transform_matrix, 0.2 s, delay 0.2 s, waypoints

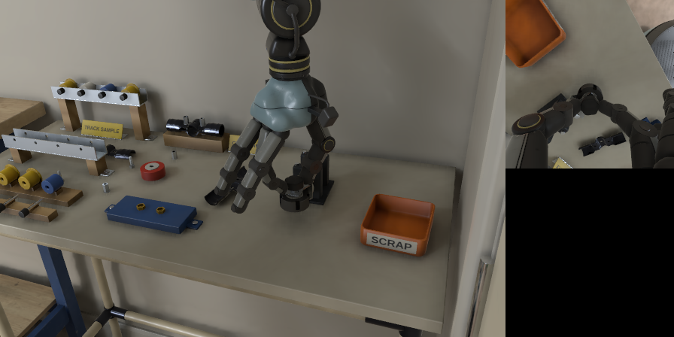R 700 1 88, 0 -1 -100, -99 10 0, 24, tips 0 -25 175, 30 115 165, 0 23 177, -30 115 165. Camera 272 -558 500, 46 74 -49, 83 -56 -6
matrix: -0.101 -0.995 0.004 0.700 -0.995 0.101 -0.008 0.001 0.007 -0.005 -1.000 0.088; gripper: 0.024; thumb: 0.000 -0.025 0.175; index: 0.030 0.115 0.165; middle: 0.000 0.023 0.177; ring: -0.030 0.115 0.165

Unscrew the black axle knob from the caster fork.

matrix: 0.587 -0.809 0.005 0.700 -0.809 -0.587 -0.009 0.001 0.010 0.002 -1.000 0.089; gripper: 0.010; thumb: 0.000 -0.003 0.167; index: 0.030 0.102 0.173; middle: 0.000 -0.010 0.163; ring: -0.030 0.102 0.173
